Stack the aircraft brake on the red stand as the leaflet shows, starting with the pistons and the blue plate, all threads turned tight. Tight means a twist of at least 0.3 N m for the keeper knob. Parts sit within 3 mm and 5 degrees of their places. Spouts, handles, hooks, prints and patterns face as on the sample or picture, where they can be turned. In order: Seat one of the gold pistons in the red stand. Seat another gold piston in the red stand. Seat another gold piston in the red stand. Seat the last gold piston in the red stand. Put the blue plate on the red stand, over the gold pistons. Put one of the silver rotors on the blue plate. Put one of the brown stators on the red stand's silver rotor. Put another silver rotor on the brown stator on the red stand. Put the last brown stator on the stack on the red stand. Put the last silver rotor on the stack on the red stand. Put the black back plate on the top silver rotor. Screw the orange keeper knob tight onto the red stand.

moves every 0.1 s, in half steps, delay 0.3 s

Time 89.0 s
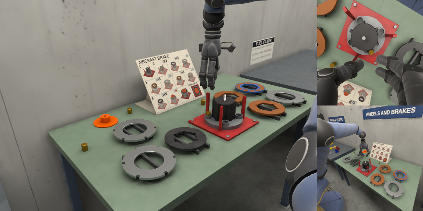C525 R544586490500600499453500412026t500475676i515523678m485523678e641489436

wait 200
R472502502500486498500
R442510508499472496500
R427516512497466494500
R427514512497466496500
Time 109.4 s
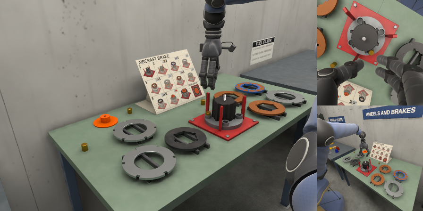C525 R544586490500600499454500411026t500475676i515523678m485523678e642489435

R427512510499466496500
R429510509501464496500
R429512509501464496500e419496525
R427512512500464498500e427514540
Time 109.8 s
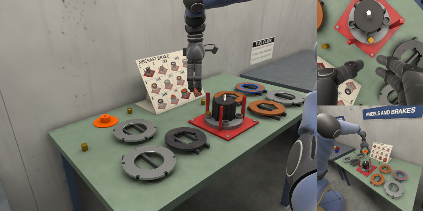C525 R529590494505600498478499403026t500475676i515523678m485523678e625485441

R429512513500466498500e424514536
R429512513501466496500e418502519
R427512512503464496500e416502517
R427512512501464496500e425518528
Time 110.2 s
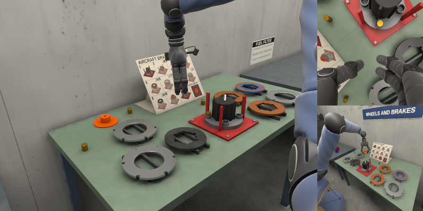C525 R515593496508600499502499400026t500475676i515523678m485523678e606483447

R429512513502466498500e424518524
R431514515502466498500e423510512
R429510513504464497500e426518520
R429512513504464497500e428524522
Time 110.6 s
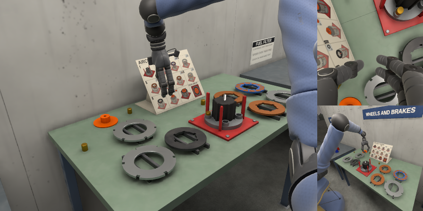C525 R497597500512599503531499405026t500475676i515523678m485523678e588484451

R432514517504466497500e424518508
R432512519506466497500e426520508
R432510521506464497500e434528517
R433512525504464497500e435528515
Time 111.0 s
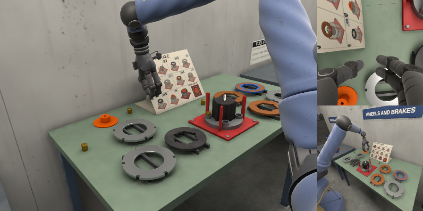C525 R482600505514599507555498416026t500475676i515523678m485523678e571487453

R438514532504466497500e442534520
R442514538506466499500e448536519
R449522539506464499500e456536520
R454530536506466499500e465544529
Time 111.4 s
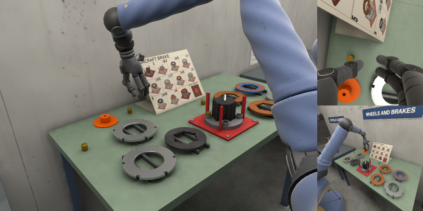C525 R467603511514598514575498434026t500475676i515523678m485523678e556490455

R469536524506472499500e482540533
R485536512504478499500
R496520503504486501500
hold
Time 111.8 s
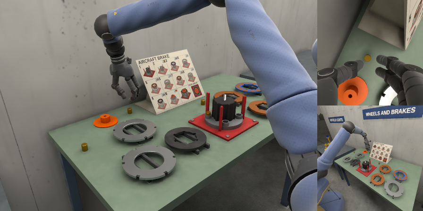C525 R456610519512597520589498455026t500475676i515523678m485523678e546498459

hold
hold
hold
hold
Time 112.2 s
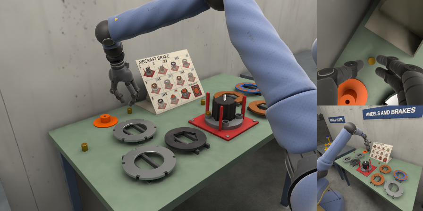C525 R454614521510597523593499462026t500475676i515523678m485523678e546500461

hold
R502496500
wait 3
R506518499
R508540501
R506544501e500540532
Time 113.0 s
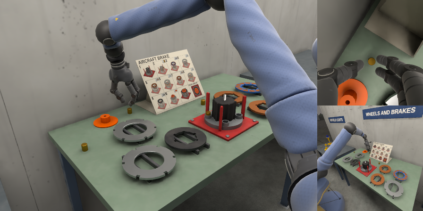C525 R455614521510597523593500462026t500475676i515523678m485523678e546500461

R504532497e503544538
R504522497e500534528
R502514498500500500500e494520515
hold
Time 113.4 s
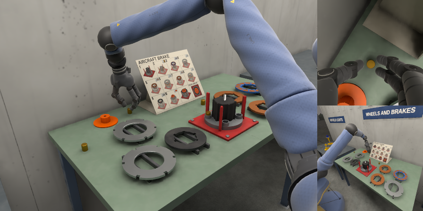C525 R455621521510597523593499462026t500475676i515523678m485523678e547504465

hold
hold
hold
Rt500504501i500495500m500494500
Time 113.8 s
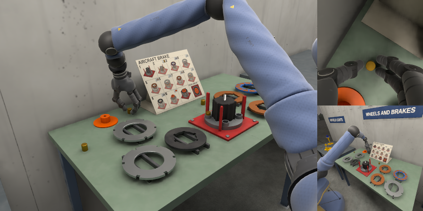C525 R456625521510597523593499462026t500475676i515523678m485523678e547508468

hold
Rt500504500i500495500m500494500
Rt500506500i500495500m500494500
Rt500506500i500495500m500494500
Rt500501500i500495500m500497500
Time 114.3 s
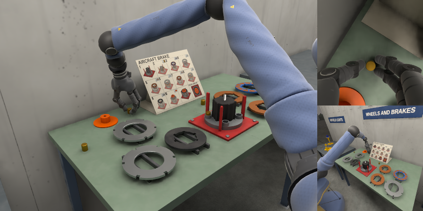C525 R456625521510597523593499462018t500478677i515519678m485519679e547508468

Ri500495500m500499499
Rt500505498i500498499m500495498
Rt500511496i500496498m500492497
Rt500513496i500496498m500492497
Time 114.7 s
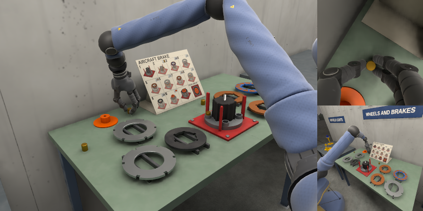C525 R456625521510597523593499462013t500481678i515515678m485516679e547508468

R502484498t500511496i500495498m500492497
R502464498m500491497
R503436496500496500500t500509497
R505414493500492500500
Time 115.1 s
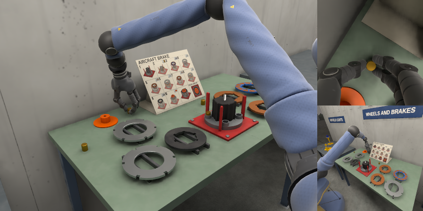C525 R456625521510597523593499462010t500482677i515514678m485516679e547508468

R519404487500490500500t500510496i500493497m500490496
R536406479500488500500t500511496i500492497m500489496
R558426468500486500500t500513495m500488496e567472491
R577452460500486500500i500492497e589484504
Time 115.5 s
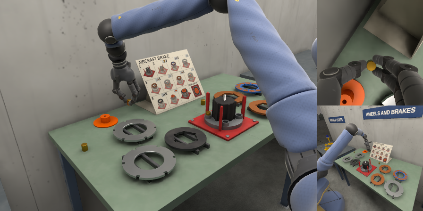C525 R456614521509597523594499465010t500482677i515514678m485516679e550503464

R591474458500488498500e600492509
R600484463500488498500
R603488470500488498500
R604490478500488498500
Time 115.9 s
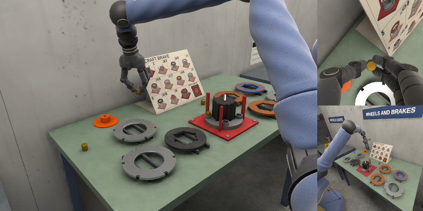C525 R468598515506597524597500475010t500483677i515514678m485515679e566495461

R605490484500488498500
R603490488498488498500
R602490491498488498500
R598490491500488498500e594506482
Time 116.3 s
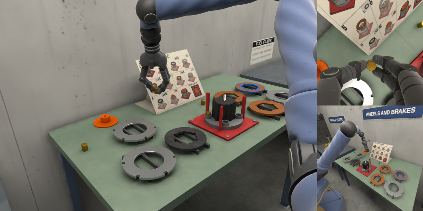C525 R489596508504597525599500484010t500483677i515514678m485515679e591495462

R594490494500488498500e582472447
R598486493500488498500e576448417
R604486494500488498500e583462423
R608486496500488498500e594496445
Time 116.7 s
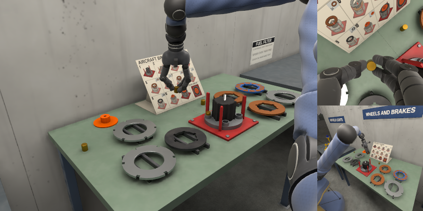C525 R513594506501597524600500495010t500483677i515514678m485515679e615499461

R609490498500488500500e600518461
R606494496500488500500
R602500495500488498500
R592524496500490498500
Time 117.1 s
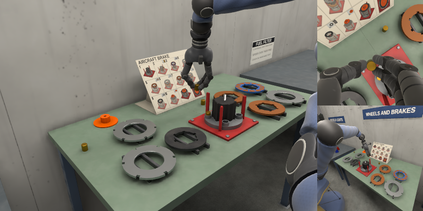C525 R536592505499597524600500505010t500483677i515514678m485515679e635492444

R576550496500494498500
R546568498
R520572497
R504562497
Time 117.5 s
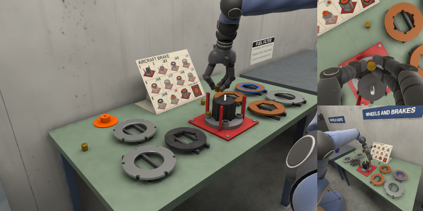C525 R555595504497597524599500512010t500483677i515514678m485515679e656498436

R499544496
R500520498
R500502498
hold
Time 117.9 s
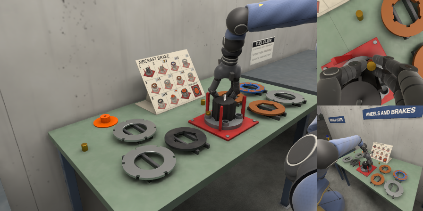C525 R561611504497597523599500514010t500483677i515514678m485515679e661506439

hold
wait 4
R496500497501500496500
R493504495501500494500
R493508495499500494500
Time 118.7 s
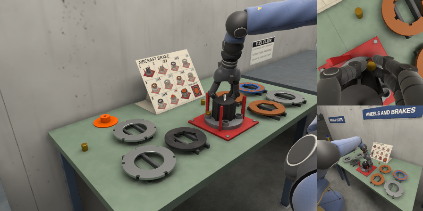C525 R561613504497597524599499513010t500483677i515514678m485515679e661507440

R497508496
R499508496
R499506496
R500504498
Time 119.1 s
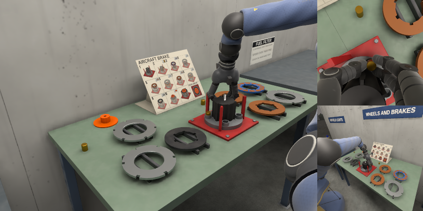C525 R560614503501597524599496513010t500483677i515514678m485515679e658505442

hold
hold
Rt500506498i500496498m500494498
Rt500499500i500499500m500499500
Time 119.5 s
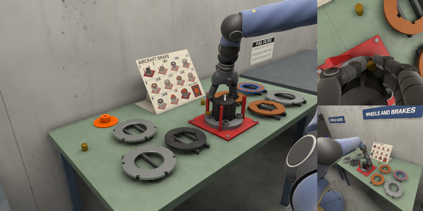C525 R560616503501597524599496513010t500483677i515514678m485516679e657506443

Rt500498500i500502500m500502500
Rt500498500i500503500m500503500
Rt500497500i500504500m500505500
Rt500494500i500508500m500509500
Rm500509500
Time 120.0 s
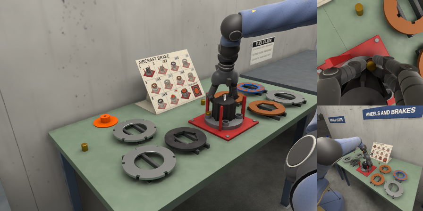C525 R560616503501597524599496513012t500481677i515515678m485516679e657506443

Rt500497500m500505500
Ri500502500m500501500
Rm500499500
hold
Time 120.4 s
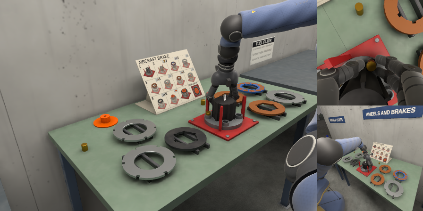C525 R560616503501597523599496513024t500476677i515521678m485523678e657506443

R502496498m500499500
R502488498
R500474498
R500464498494504501500
R502460498484512504500
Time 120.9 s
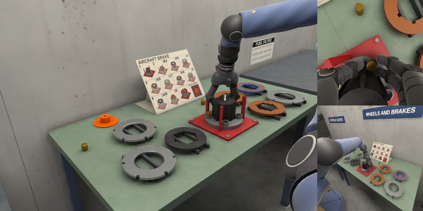C525 R560616503501597524599496513026t500475677i515523678m485524678e657506443

R508468501477516507500
R520486501473518510500
R529498502473518510500
R533500504475518509500
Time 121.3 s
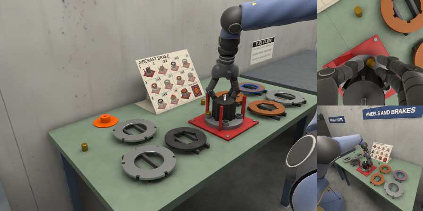C525 R560610503500598518600498509026t500475677i515523678m485524678e657504441

R524500501481514507500
R512506498490508501500
R502510500
R500512498
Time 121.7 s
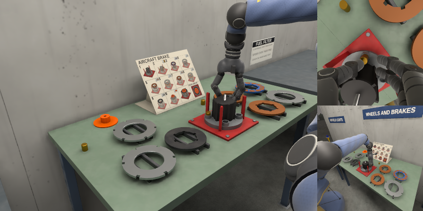C525 R566609504493600497600506494026t500475677i515523678m485524678e661508442

R500512498
R500510498
R502510498t500501499
R502508498
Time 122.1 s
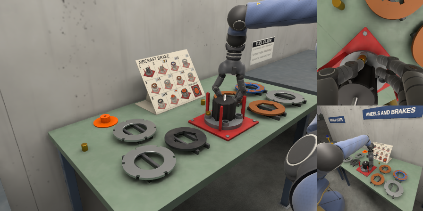C525 R566611503493600495599506492026t500475677i515523678m485524678e662510443

hold
Rt500503500
hold
R504504497t500503500
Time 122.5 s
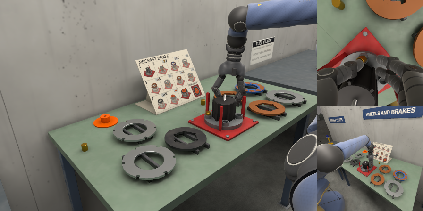C525 R566612504492600495599507492027t500474676i515523678m485524678e662511443

R508506497t500503500
R510508497t500504500
R506512497
R504516497t500505499
R502518498
R502520498
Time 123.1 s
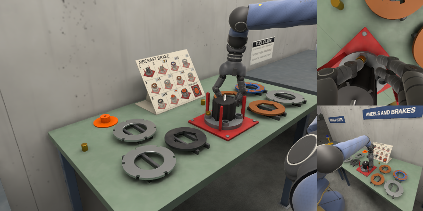C525 R567612503492600495599507492027t500473677i515523678m485524678e663511443

R502522498
R504520497t500504500
R504520497
hold
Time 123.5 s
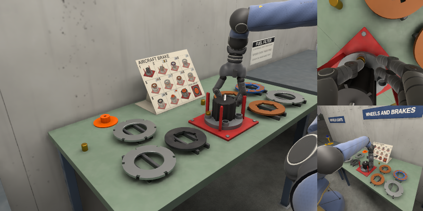C525 R567614504492600495599508492026t500475676i515523678m485524678e664512443

hold
R502510498
R502500498
R502492498499500494500t500505500
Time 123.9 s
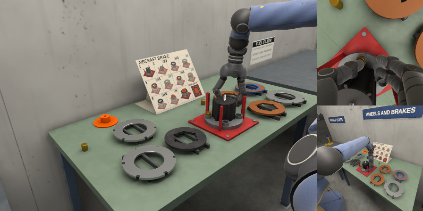C525 R567614503490599496599509492026t500475676i515523678m485524678e665513443

R499484496499498496500
R490484497501486494500t500500501
R482490498505472493500t500497500
R475498497505466493500t500496500
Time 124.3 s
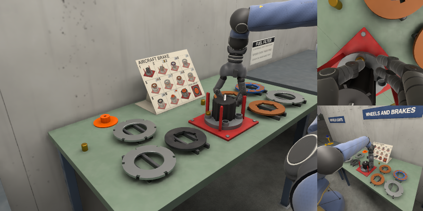C525 R568614504492600495599508492023t500478676i515523678m485524678e664512443

R477498497505466493500
R478500499505466495500
R477504497505470495500
R486510498504480497500
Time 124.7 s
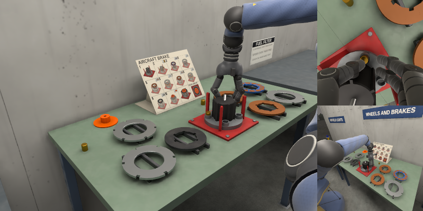C525 R565612504496600496600504506023t500477677i515523678m485524678e657507444

R496516499
R502516498
R502512498
hold
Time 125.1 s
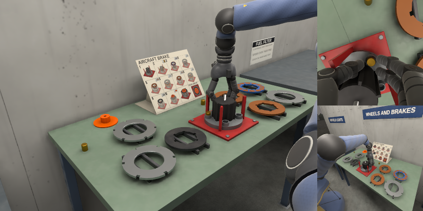C525 R560614504501600499595499530026t500475677i515523678m485524678e651504446

R500500498
hold
hold
Rt500504500i500496500m500495500
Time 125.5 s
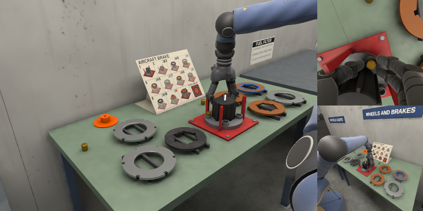C525 R560617504501600499595500530026t500475677i515523678m485524678e652506447

Rt500505500i500495500
Rt500505500m500494500
Rt500505500i500495500m500494500
Rt500505500i500495500m500494500
Rt500505500i500495500m500499500
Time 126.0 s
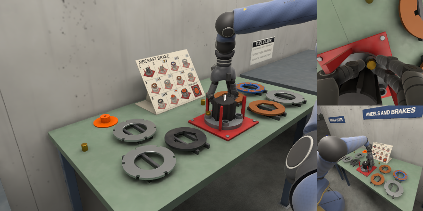C525 R560617504500600499595500530020t500478677i515521678m485521678e652506447

Rt500499500i500495500
Rt500505498i500497499m500494498
R502498498t500510495i500494497m500490496
Rt500511496i500494497
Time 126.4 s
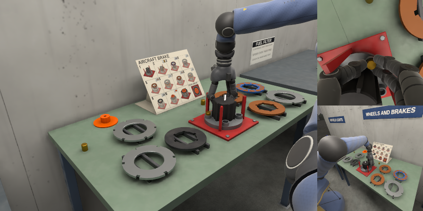C525 R560617504501600499595500530012t500482677i515516679m485517679e652506447

Rt500511496m500491497
R500494498
hold
R502492498i500493497m500490496
Rt500512496i500492497m500488496
Rt500513494i500491496m500488495
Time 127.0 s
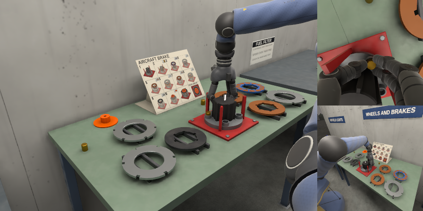C525 R560617504501600499595500530010t500483677i515515678m485516679e652506447

Rt500514494m500487495
Rt500510496i500493497m500490496
R500496498t500503499i500498499m500497499
Rt500499500i500501500m500501500
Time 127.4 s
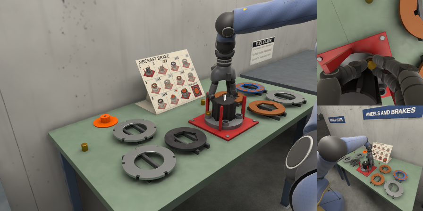C525 R560617504501600499595500530010t500483677i515515678m485516679e652506447

Rt500497500i500502500m500502500
Rt500496500i500503500m500503500
Rt500496500i500504500m500504500
Rt500493500i500507500m500507499
Rt500493500m500505499
R502492498i500503500m500502499
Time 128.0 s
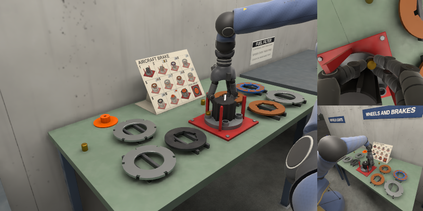C525 R560617504500600499595500530015t500481677i515517678m485518679e652506447

R502466498t500497500i500501500
R500438498
R496422503502502500500t500502500
R494424515502506500500
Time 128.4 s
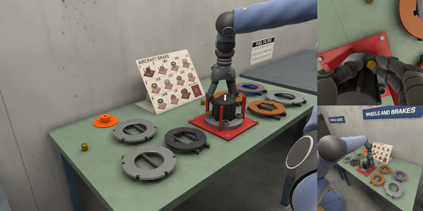C525 R560616504500600499595500530028t500473677i515523678m485524678e652505447

R486444532504518501500t500503500
R478468549508528503500
R475490558512532502500
R473504558512532500500
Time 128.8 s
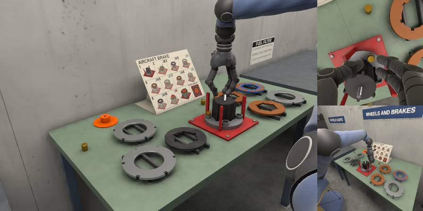C525 R559600506500600501596499527027t500474677i515523678m485524678e649498442

R473514558512532500500
R473520558514532500500e459504530
R475522556514530500500e448488517
R477522553514532500500e449494523
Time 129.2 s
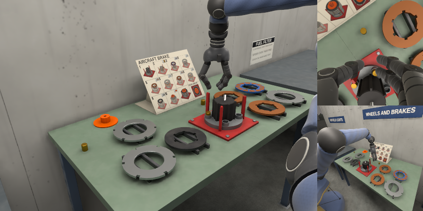C525 R554599518500600507600499506025t500476677i515523678m485523678e643498447

R476530550514532498500
R480538545514530498500
R486542530512526498500
R492536515510520499500
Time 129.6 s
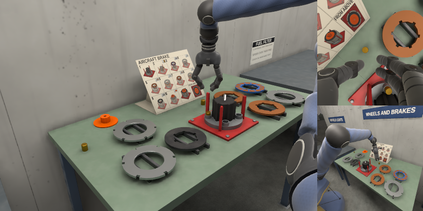C525 R548605532505599516598499479025t500476677i515523678m485523678e632497452

R497518504506512499500
hold
R502496498
R502498498
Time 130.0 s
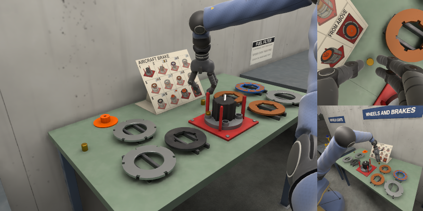C525 R546614539510597522593499462025t500476677i515523678m485523678e625500459

hold
hold
R502520498
R502540498
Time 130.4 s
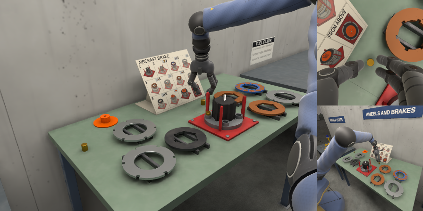C525 R545614539510597522592499462025t500476677i515523678m485523678e624501459

R502544498
R499532496
R499520496
R502512498
